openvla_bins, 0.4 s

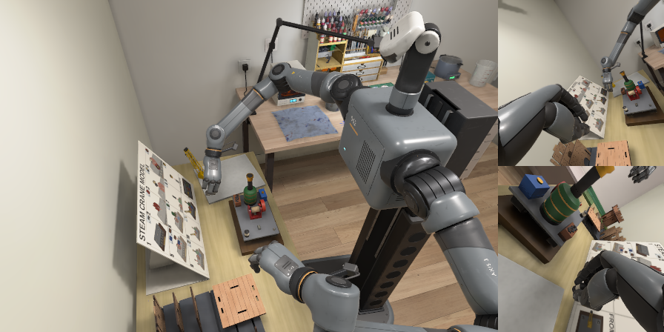R -154 93 1194, -32 73 61, 16 67 -72, 6, tips 17 37 123, 25 60 124, 6 58 124, -13 40 63. L 49 233 710, -23 45 86, 64 74 -22, 4, tips 17 -36 124, 24 -57 124, 6 -56 125, -13 -57 121. Base. Camera 948, -1 -74 -68

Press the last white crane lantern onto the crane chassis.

154 125 62 127 128 124 0 128 126 129 128 129 128 128 129 128 128 128 126 128 128 128 128 128 128 10 128 128 128 128 128 128 128 128 128 128 128 128 128 128 128
